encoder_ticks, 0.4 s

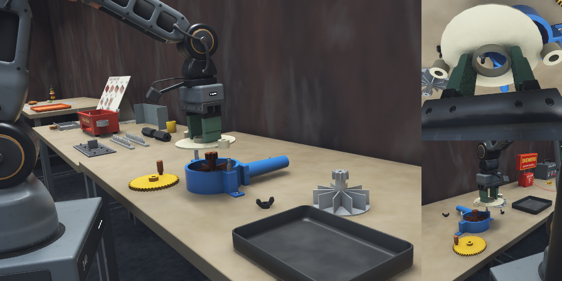R joints -14 6 115 0 59 -10, 427 92 133, 0 0 -100, -40 91 0, 50. Torso joints 412. Base. Camera 353 -709 279, 10 98 -20, 99 -12 -8
1889,2120,3352,2050,2718,1934,50,412,0,0,2048

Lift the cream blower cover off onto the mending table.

2020,2115,3476,2047,2600,1806,40,412,0,0,2048
